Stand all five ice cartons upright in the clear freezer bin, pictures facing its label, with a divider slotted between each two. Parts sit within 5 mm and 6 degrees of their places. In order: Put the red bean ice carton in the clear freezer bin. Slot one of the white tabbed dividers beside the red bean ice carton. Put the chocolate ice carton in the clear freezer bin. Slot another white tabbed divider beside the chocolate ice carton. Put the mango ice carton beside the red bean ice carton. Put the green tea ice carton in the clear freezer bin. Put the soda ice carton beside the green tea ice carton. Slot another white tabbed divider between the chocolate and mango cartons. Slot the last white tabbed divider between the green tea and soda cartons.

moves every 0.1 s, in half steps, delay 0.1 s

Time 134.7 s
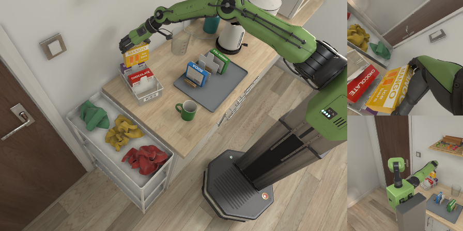C559 R476697464476591534416498446096t516479617i522617617m504616619r488613618e568620441

R498546500e500546500
R498538500e500544500
R498526500e498536498
hold
hold
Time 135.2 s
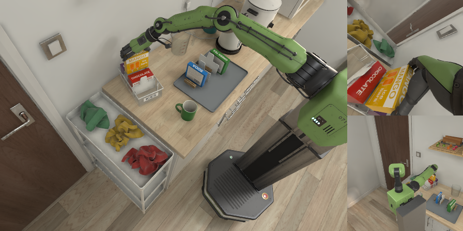C559 R475708464476591534416498446096t516479617i522617617m504616619r488613618e567632441

hold
hold
hold
R498492502
R498484504
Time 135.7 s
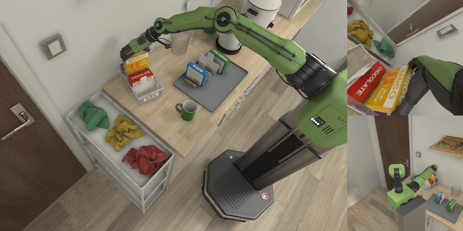C559 R475708464476591534416498446096t516479617i522617617m504616619r488613618e567632441

R498486504
Ri499487505
hold
hold
hold
